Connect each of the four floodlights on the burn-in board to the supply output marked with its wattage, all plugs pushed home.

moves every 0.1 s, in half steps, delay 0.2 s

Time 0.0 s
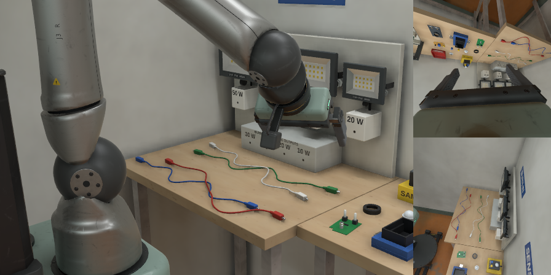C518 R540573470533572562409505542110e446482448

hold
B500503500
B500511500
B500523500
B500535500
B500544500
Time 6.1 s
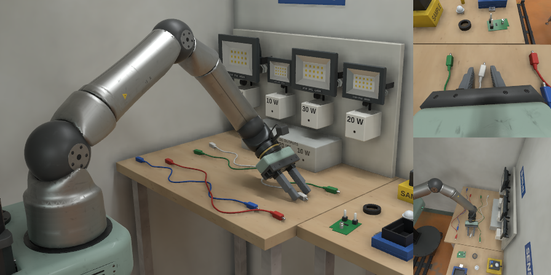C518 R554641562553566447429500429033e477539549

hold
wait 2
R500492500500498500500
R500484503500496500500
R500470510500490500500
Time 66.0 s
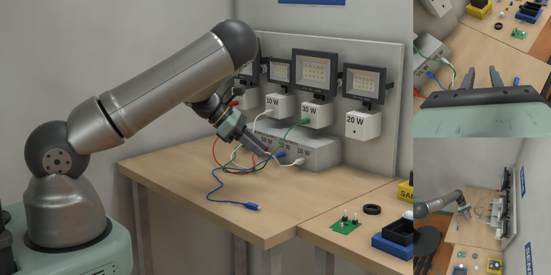C518 R529617574573567484476504403034e509537506

R456548433495542504500e481490531
R472536451497530502500e488494518
R487522468498518501500
R497512482
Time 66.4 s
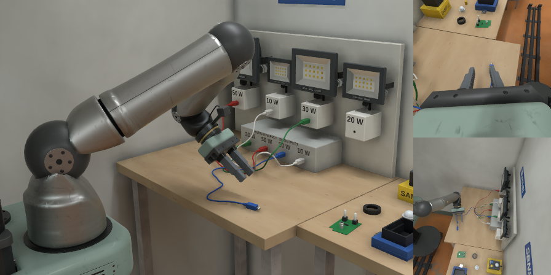C518 R518627558563566460445501416034e507537511

R504506492
hold
hold
R500500500500502500500
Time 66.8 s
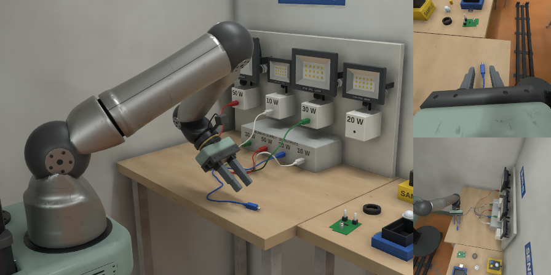C518 R517630553559566454439500421034e508538512

hold
R500502500
R505514496
R511528492
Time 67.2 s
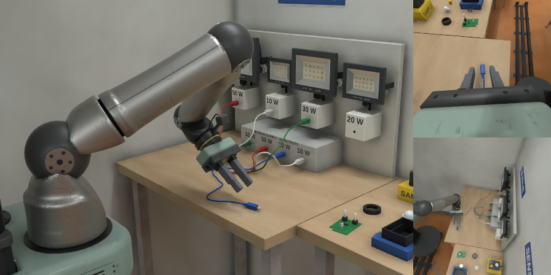C518 R517630553559566454438500421034e508538512

R516540488
R518546487e514532499
R513536491e513528498
R506520495501502502500
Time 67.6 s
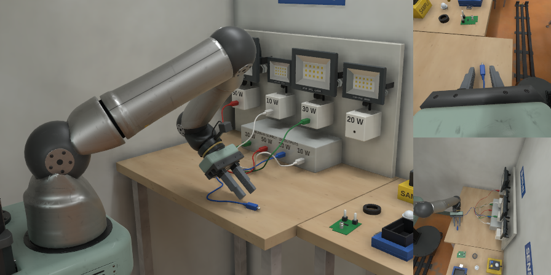C518 R519635552559566454438500421034e509541512

R502508499
R502504499500500500500
hold
R500500500500500500466
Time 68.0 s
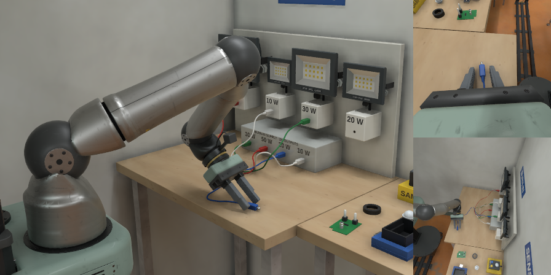C518 R521641550558567453437500422034e511545511

hold
hold
hold
hold
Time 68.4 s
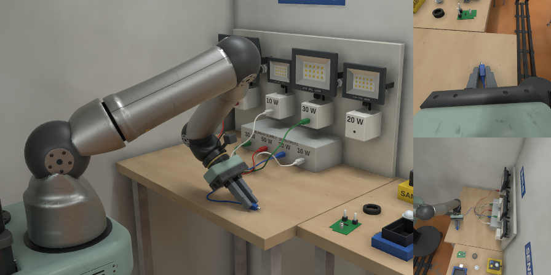C518 R521642550558567453437500422013e511545512

hold
R500490500500498500500
R504480502500496500500
R520464510500488500500
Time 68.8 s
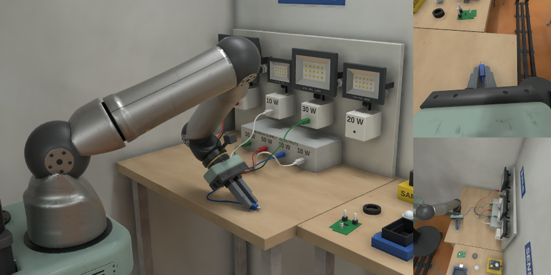C518 R521641550558567453438500422013e511545512

R538448519498476501500
R558438530498464501500e492452461
R570434539500454500500e492452451
R576432541499448498500e490450445
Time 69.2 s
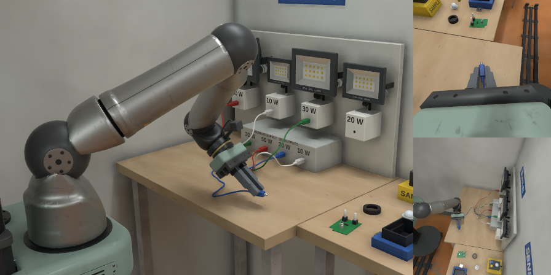C518 R527632553564567461449499414013e509538508

R578432543499446498500e488452442
R582444545500448500500e492464444
R584454548500448500500e499480447
R588468550500446500500e508496453
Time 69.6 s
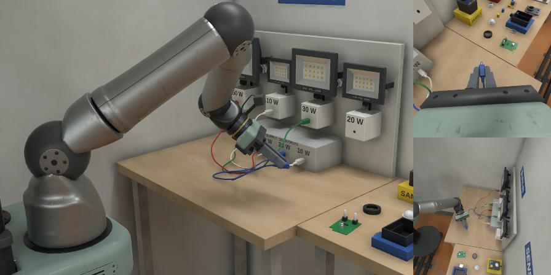C518 R544618562574566487485498401013e507528497

R591480551500446500500e514510458
R592488552500448500500e519522464
R590490553500448500500
R581494550500450500500
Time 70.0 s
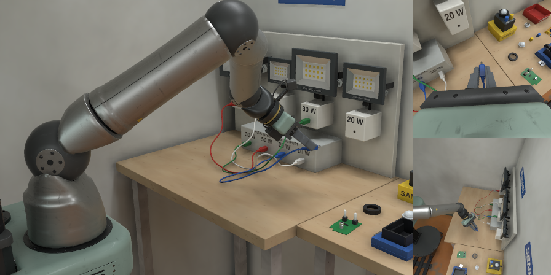C518 R564611572573567516524497403013e508526487

R570500546500454500500
R551504537502466499500
R533506528503478500500
R517504517
